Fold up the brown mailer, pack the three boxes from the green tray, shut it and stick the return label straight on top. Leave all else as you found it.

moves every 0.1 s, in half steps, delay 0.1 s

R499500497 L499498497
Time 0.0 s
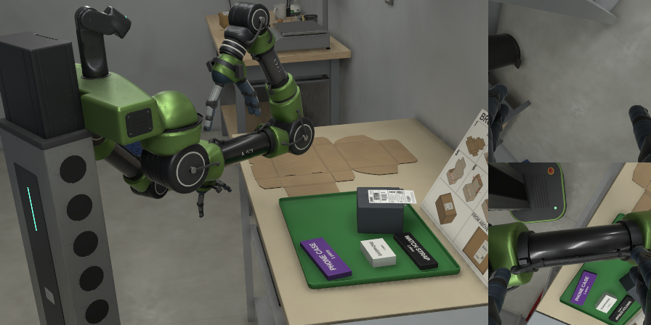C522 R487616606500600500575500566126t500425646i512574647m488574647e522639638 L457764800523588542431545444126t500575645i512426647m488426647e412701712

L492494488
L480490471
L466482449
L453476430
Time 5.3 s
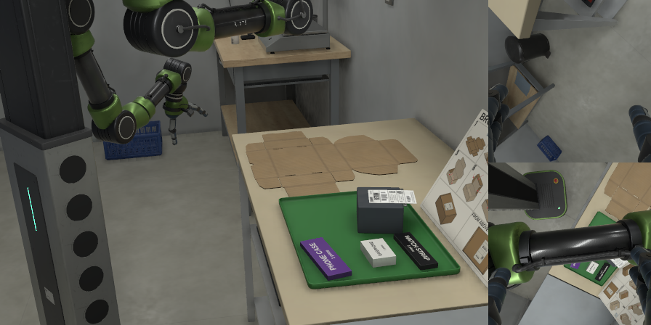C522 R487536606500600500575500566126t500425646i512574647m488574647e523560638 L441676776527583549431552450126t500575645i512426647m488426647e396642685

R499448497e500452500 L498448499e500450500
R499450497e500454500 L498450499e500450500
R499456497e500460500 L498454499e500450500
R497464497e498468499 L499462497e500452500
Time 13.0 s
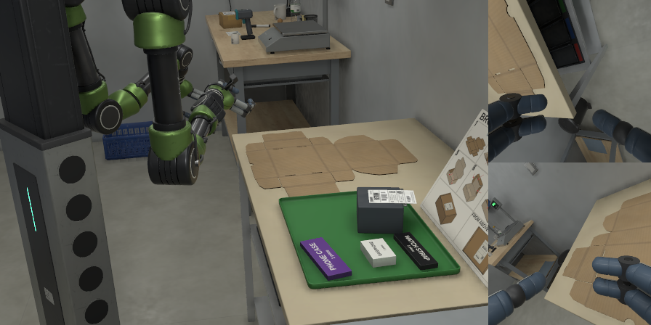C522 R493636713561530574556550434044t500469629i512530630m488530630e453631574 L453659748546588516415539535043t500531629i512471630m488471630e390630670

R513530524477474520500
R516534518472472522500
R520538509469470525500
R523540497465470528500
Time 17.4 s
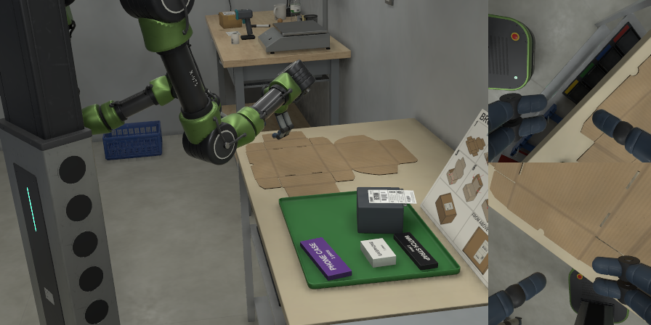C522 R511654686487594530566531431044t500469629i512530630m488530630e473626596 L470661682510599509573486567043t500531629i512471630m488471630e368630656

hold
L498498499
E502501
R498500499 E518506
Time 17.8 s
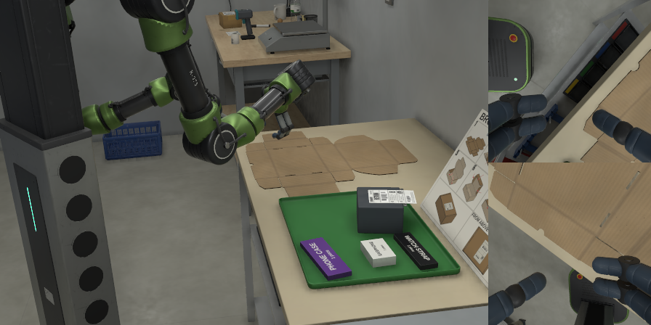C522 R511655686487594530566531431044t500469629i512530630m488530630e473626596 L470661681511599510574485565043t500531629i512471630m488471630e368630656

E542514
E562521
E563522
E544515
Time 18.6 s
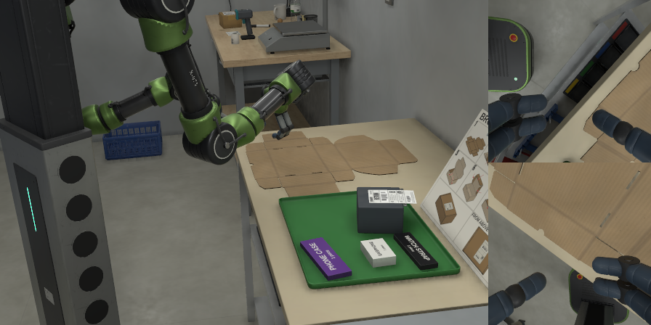C522 R511655686487594530566531431044t500469629i512530630m488530630e473626596 L470661681511599509574485566043t500531629i512471630m488471630e368630656

hold
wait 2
B502505496
B505513489
B509522480
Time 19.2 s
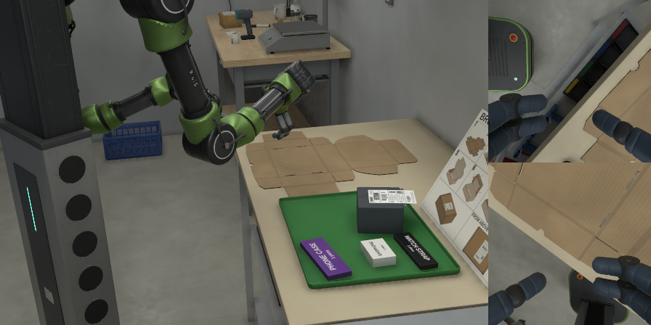C522 R512654686487594530565531431044t500469629i512530630m488530630e473626596 L470661681511599510575485565043t500531629i512471630m488471630e367630657

B513530473
B517538467
B520545461
B523550456
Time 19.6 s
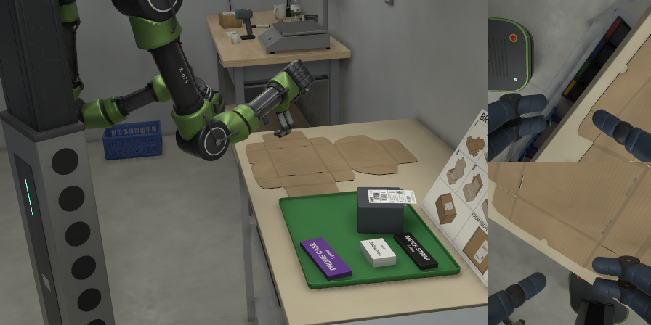C522 R514655691490594531559531426044t500469629i512530630m488530630e468626604 L472661690512599509580485558043t500531629i512471630m488471630e368630672

B525555451
B527559448
B529562445
B530563443
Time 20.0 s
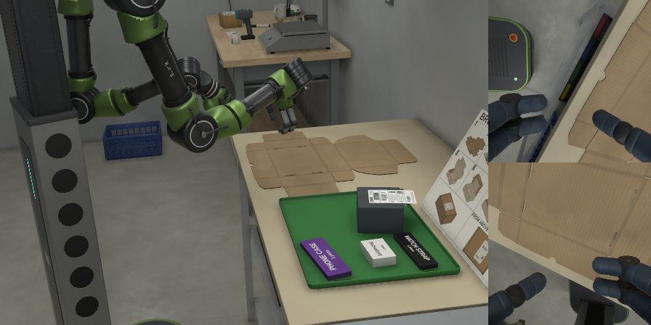C522 R519655699494594532547531418044t500469629i512530630m488530630e461626619 L477661704513599507588485546043t500531629i512471630m488471630e371630701

B529564443
B529563444
B528561445
B527558448
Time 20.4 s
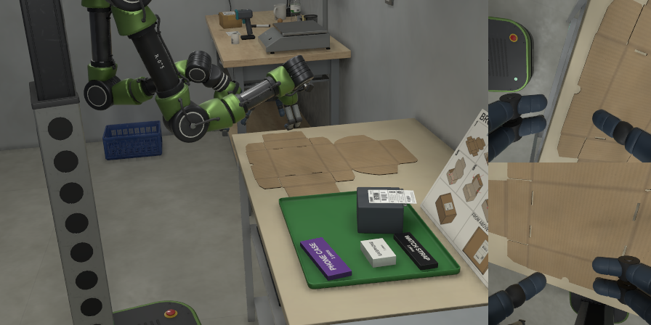C522 R526655708500595533533531411044t500469629i512530630m488530630e455626638 L486661720514599504594485530043t500531629i512471630m488471630e381630734

B525554452
B522549457
B519542462
R497498495500500500500 B515535469
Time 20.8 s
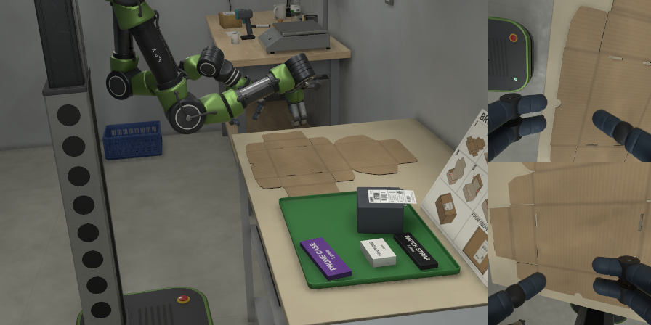C522 R532655713504595532520531407044t500469629i512530630m488530630e452626654 L495661731514599502597486517043t500531629i512471630m488471630e393630760

B512528476
B508520483
B505511490
hold
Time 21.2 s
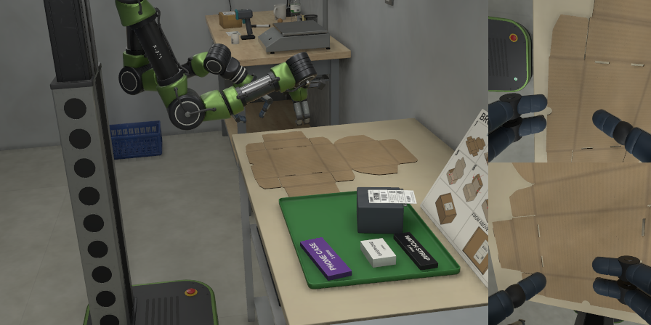C522 R536655716506595532514531406044t500469629i512530630m488530630e452627663 L499661736514599501598486511043t500531629i512471630m488471630e401630774

hold
R498498496
hold
hold
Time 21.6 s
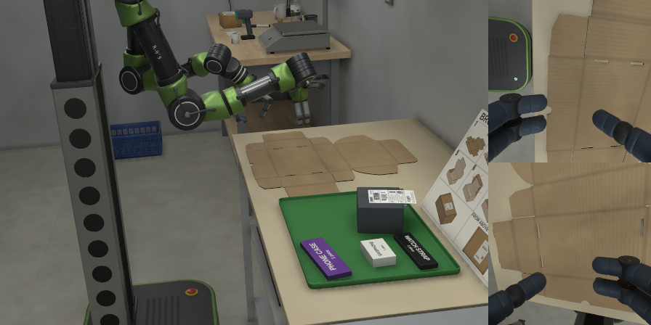C522 R536655715507595532514531406044t500469629i512530630m488530630e452627664 L499661735515599501598485510043t500531629i512471630m488471630e402630775

hold
R510510485498500502500
R522520464494500501500
R538534442490500503500
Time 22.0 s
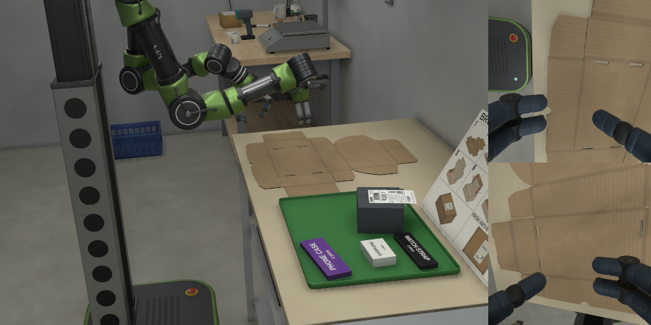C522 R537656714506595531513530406044t500469629i512530630m488530630e453626664 L499661735514599501598486510043t500531629i512471630m488471630e402630774

R550544427488502503500
R556550419485502505500
R557552415483502504500
R557552415483500504500
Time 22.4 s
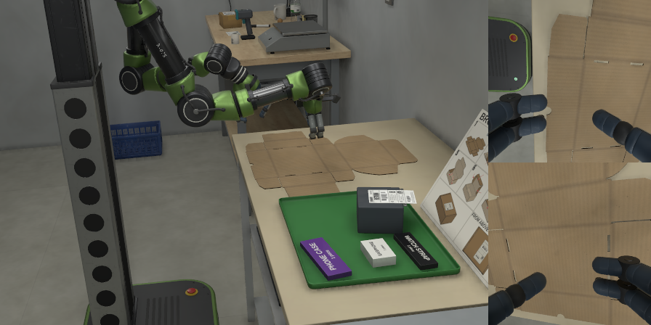C522 R546664701504597524512523404044t500469629i512530630m488530630e459624662 L499661735514599501598485510043t500531629i512471630m488471630e402630775

R557552417483500504500
R557552417483500504500
R554554419483502504500
R545568432486502503500
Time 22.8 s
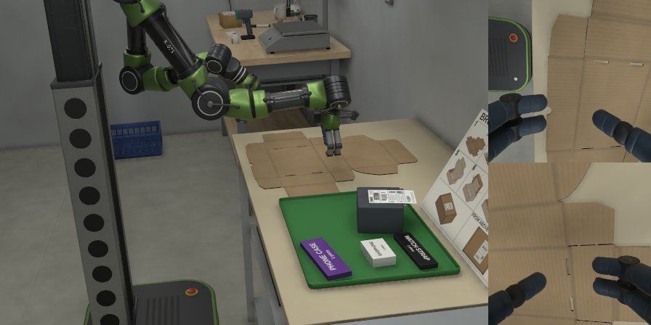C522 R557674685500599514511514402044t500469629i512530630m488530630e470619659 L499661735514599501598485510043t500531629i512471630m488471630e402630775

R533580449490502503500
R517576470494500501500
R505560486
R498534498
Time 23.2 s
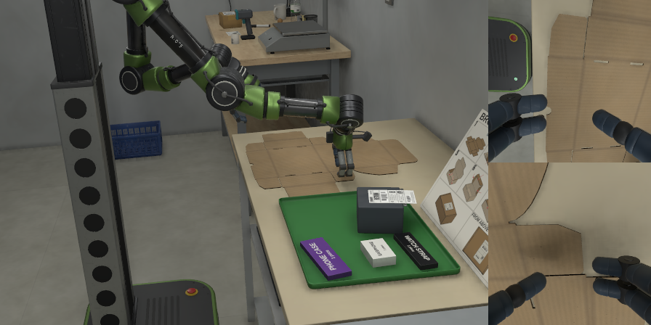C522 R563687677498600509511509401044t500469629i512530630m488530630e481612657 L500661735514599501598485510043t500531629i512471630m488471630e402630775

R498514502
hold
hold
hold
R500500500
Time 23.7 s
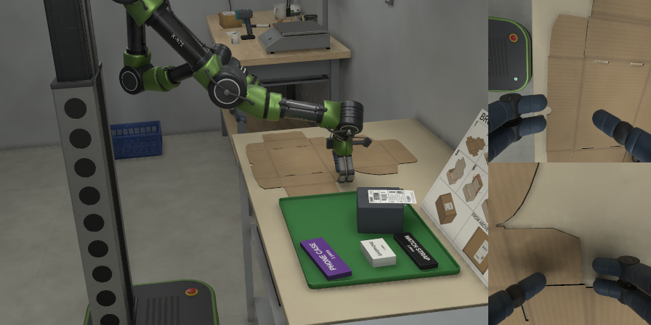C522 R563691677499600509511509401044t500469629i512530630m488530630e483610657 L499661735514599501598485510043t500531629i512471630m488471630e402630775

R504504500
R506506501
R504506502
R500506502
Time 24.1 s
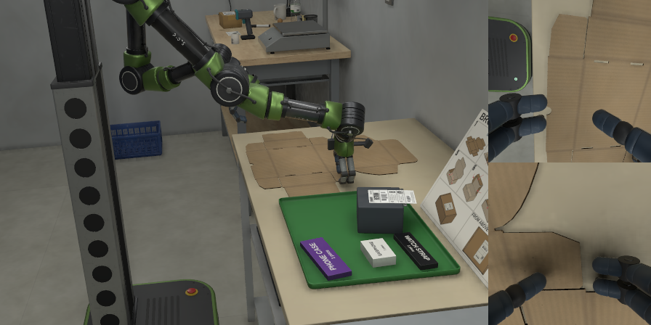C522 R564692677499600509511509401044t500469629i512530630m488530630e484609657 L499661735514599501598485510043t500531629i512471630m488471630e402630775

R498504502
R498504500
hold
hold
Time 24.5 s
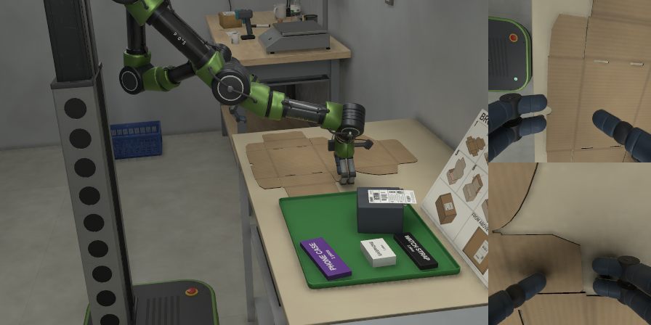C522 R564692677499600508511509401043t500469629i512529630m488529630e485608657 L499661735515599501598485510043t500531629i512471630m488471630e402630775

Ri500501501m500501501
R498502504
R497502510t500500501i500501502
R496502516m500501502
R494502521i500501502
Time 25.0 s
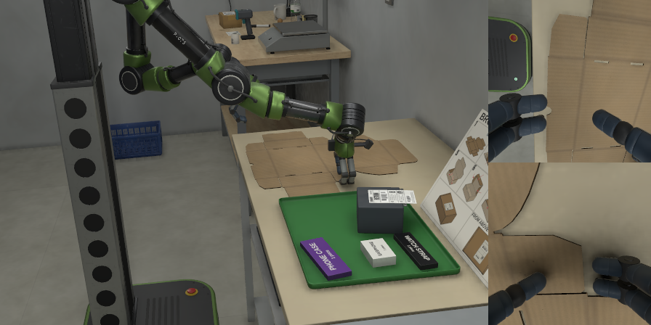C522 R564692677499600508511508401044t500469629i512530630m488530630e485608657 L499661735514599501598485510043t500531629i512471630m488471630e402630775

R494504523
R494504523
R494504523
R492504523
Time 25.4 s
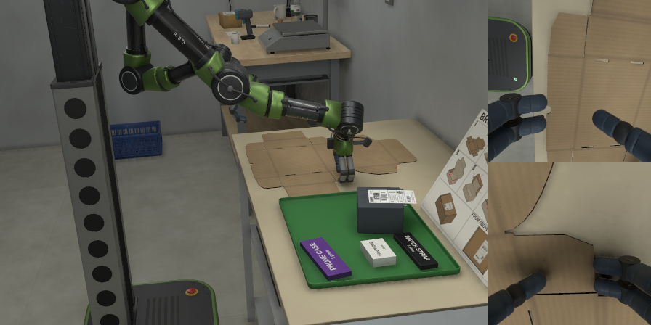C522 R564692681499600508511508401044t500469630i512530631m488530631e485609658 L499661735514599501598485510043t500531629i512471630m488471630e402630775

R492504521
R492504515
R495504512
hold
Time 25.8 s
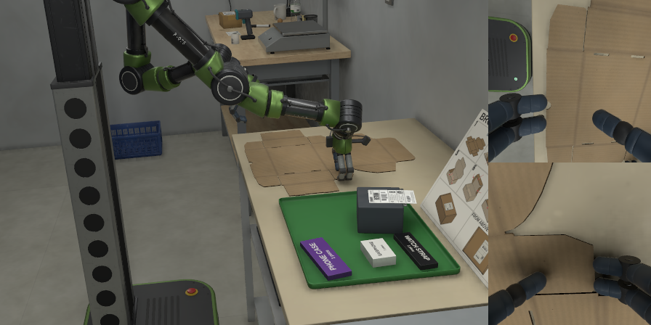C522 R563692684499600508511508401044t500469630i512530631m488530631e484609660 L499661735514599501598485510043t500531629i512471630m488471630e402630775

hold
hold
R493500505
R493498507
R493498509i500499500m500499500
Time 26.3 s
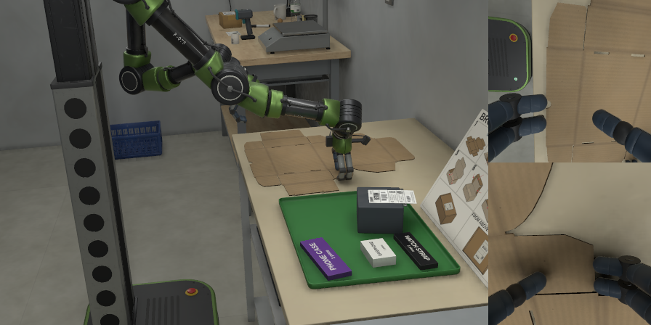C522 R563692685499600508511508401045t500469630i512530631m488531631e484609660 L499661735514599501598485510043t500531629i512471630m488471630e402630775

R495498510
hold
hold
R498490498
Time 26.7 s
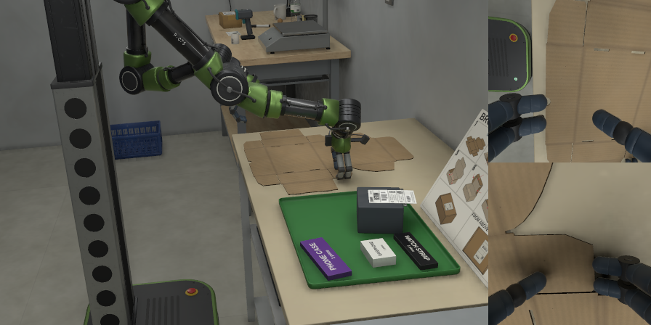C522 R563692686499600508511508401044t500469630i512530631m488530631e484610661 L499661735514599501598485510043t500531629i512471630m488471630e402630775

R499482492 L498500500
R499464490 L496510498
R496452498 L495522493500500502500
R486442521504500500500 L493536487
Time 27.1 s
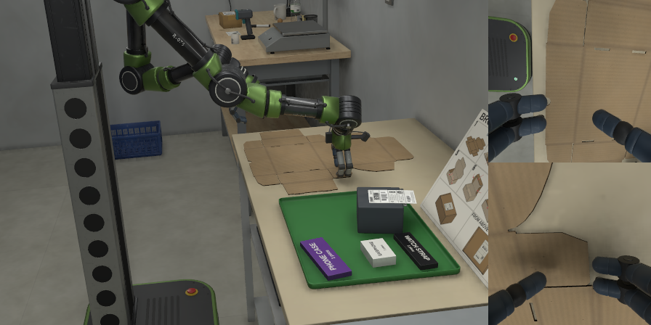C522 R563688685499600509511509401044t500469630i512530631m488530631e482611660 L499662735514599501598486510043t500531629i512471630m488471630e402630775

R473444546508500501500 L492546483500498504500
R465460571514498501500 L492552483
R457482584516498502500 L492554483500498504500
R452496594518498502500 L492554483
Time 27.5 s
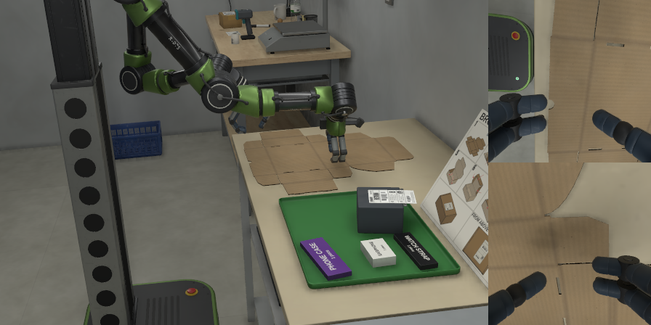C522 R559680694498599514511514402044t500469630i512530631m488530631e477615662 L498670732512599501599488511043t500531629i512471630m488471630e402630775

R452498596518498502500 L492552481500498504500
R452498596518498502500 L490552481
R450498594518498502500 L492550481500498504500
R452500594520500502500 L491544485
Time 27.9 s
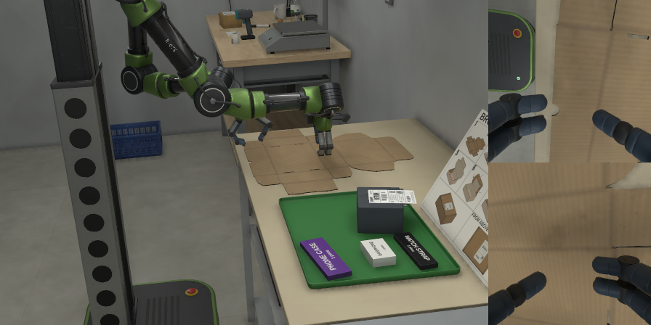C522 R550679711497597524512524404044t500469630i512530631m488530631e470619666 L497680729510599502599490512043t500531629i512471630m488471630e403630775

R452504594520500502500 L495532489
R457518586518500502500 L497518494
R463536573514498501500
R475546546 L498500500
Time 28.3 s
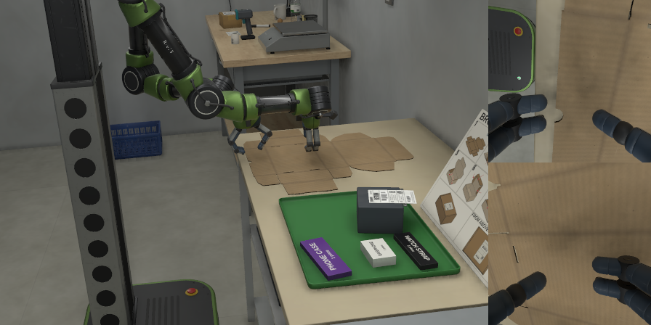C522 R542681728496594535512535407044t500469630i512530631m488530631e465621669 L496686727509600501599491513043t500531629i512471630m488471630e404630774

R488544521
R495530506
R498514500502500500500
hold
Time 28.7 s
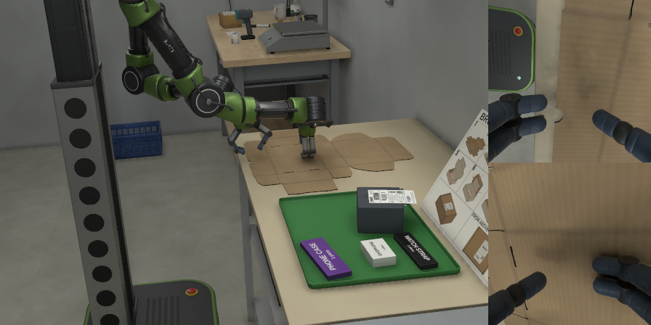C522 R540688732495593537512537408044t500469630i512530631m488530631e465621671 L496686727509600501599491513043t500531629i512471630m488471630e404630774

hold
hold
R498502500
R498508500
R498512500
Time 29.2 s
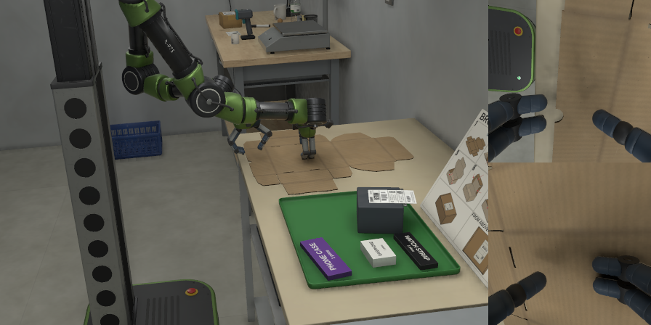C522 R540689732495593538512538408044t500469630i512530631m488530631e465620671 L496686727509600501599491513043t500531629i512471630m488471630e404630774

R498516500
R498520500i500501500m500501500
R498524500
R496526500
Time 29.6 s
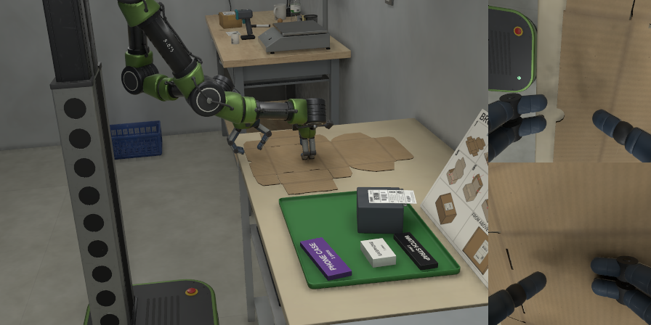C522 R540690732496593536512536408042t500469630i512528630m488528630e466620671 L496685727509600501599491513043t500531629i512471630m488471630e404630774

R494528501i500503501
R492528501i500504502m500503502
R490528501m500504503
R488528499
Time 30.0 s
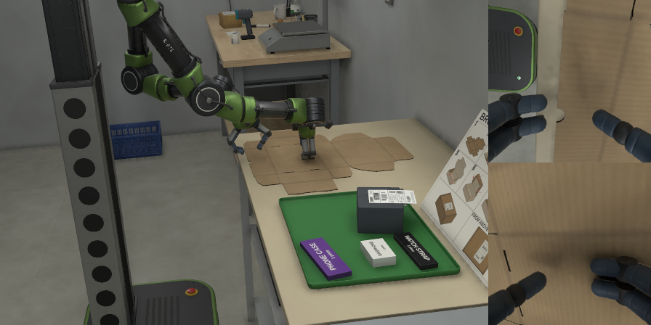C522 R540690732497594534512535407042t500469630i512527629m488528629e466620671 L496685727509600501599491513043t500531629i512471630m488471630e404630774

R486528499i500505503
R484530498m500505504
Ri500506504
Rm500506505 L500500500
Ri500507504
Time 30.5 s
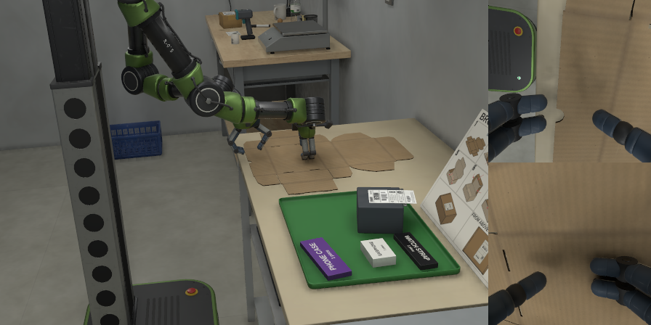C522 R540690732497594534513534407041t500469630i512527629m488527629e466620671 L496685727509600501599491513043t500531629i512471630m488471630e404630774

Ri500507504m500507505
Ri500508504
Rm500508505
hold
Ri500509505m500509506 L502504500
R486532499 L504512502
Ri500510505 L506520505
Rm500510506 L505530507498500502500
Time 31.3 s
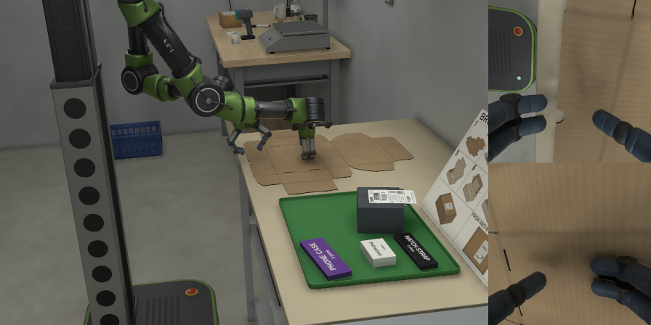C522 R540690732497594534513534407042t500469630i512528630m488528630e466620671 L496686727509600501599491513043t500531629i512471630m488471630e404630774

L505532509
Ri500511505m500511506 L505528507
L506518505
Ri500512505m500512506 L508510503
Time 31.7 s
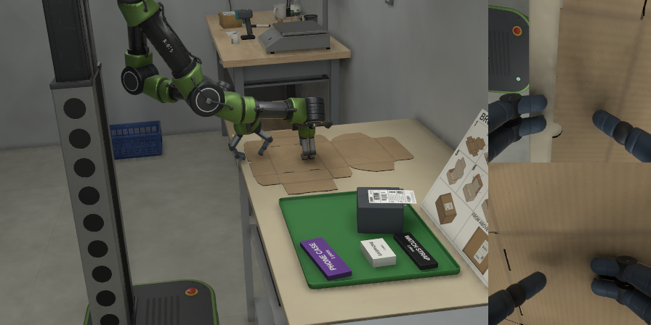C522 R540690732497594534513535407042t500469630i512528630m488528630e466620671 L497691728508600501599492513043t500531629i512471630m488471630e404630774

L512506501
L514504501
Ri500513504m500513506 L516504502
L516504502i500499501m500499501
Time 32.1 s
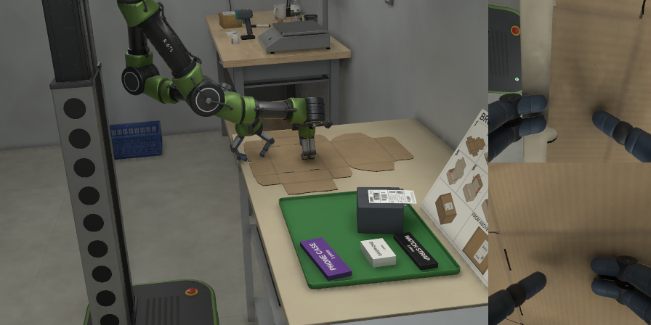C522 R540690732497594535513535407042t500469630i512528630m488528630e466620671 L498692729508600501599492513042t500530629i512471630m488471630e405630773

Ri500513505 L516504502
R486534499i500513505m500513507 L516504502m500501501
Ri500513505 L516504502i500503501
Rm500514507 L514504501m500505500
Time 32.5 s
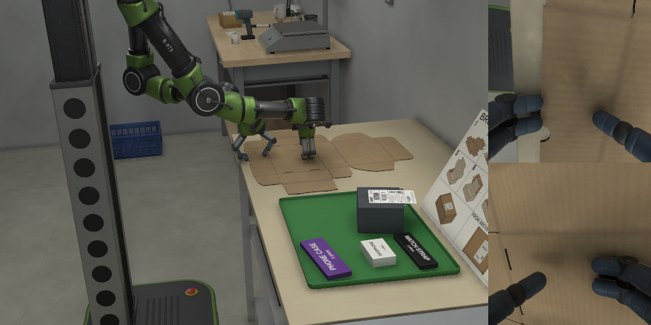C522 R540690732497594535513535407043t500469630i512529630m488529630e466620671 L500692729508600500599492513047t500531629i512466631m488466631e406631772

Ri500514504m500514506 L512502501i500506500
L510500501i500508500m500508500
L510498501i500509499m500509499
Rm500514506 L508498501i500510499m500510499
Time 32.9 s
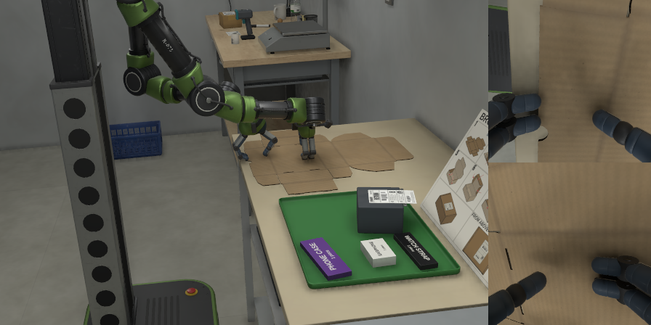C522 R540690732497594535513535407043t500469630i512529631m488529630e466620671 L500692729507600500599493513049t500531629i512465632m488465631e407631772

L510496501i500511498m500511498
L510494501i500511498
Rm500515506 L512492501i500512497m500512497
Ri500514504 L512490501m500512496
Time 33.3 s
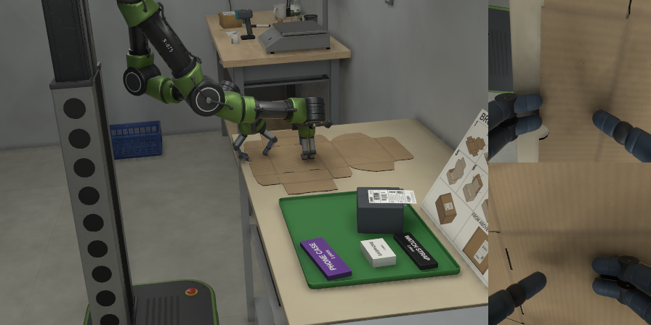C522 R540690732497594535513535407043t500469630i512529631m488529630e466620671 L500691729508600500599492513048t500531629i512466632m488466632e406631772

L514490501i500513496m500513496
L514488501m500514495
L516486502i500514495
L518484500m500515494
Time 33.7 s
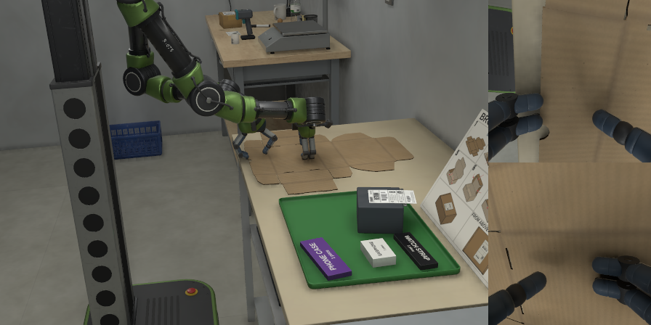C522 R540690732497594535513535407043t500469630i512530631m488529630e466620671 L500690729508600501599492513047t500531629i512467632m488466632e406631772

Rm500515507 L520484500i500515494
L520482500m500515494
L524480500i500515494m500516494
L526478501i500516494m500516493
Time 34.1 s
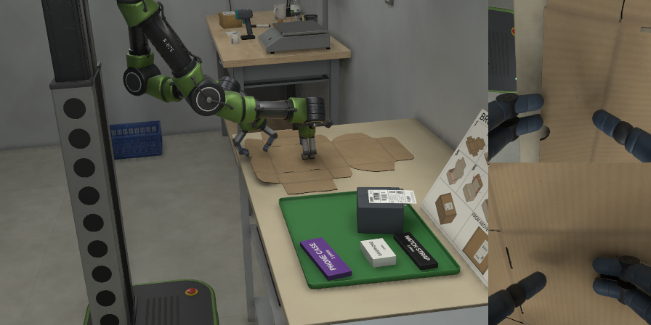C522 R541689732497594535513535407044t500469630i512530631m488529630e466620672 L501688729507600501599493513046t500531629i512467632m488467632e407631772

Rm500516507 L530474499i500516494
L532474499m500517493
L536474500i500516494
R482538496 L538478500i500516494m500517494
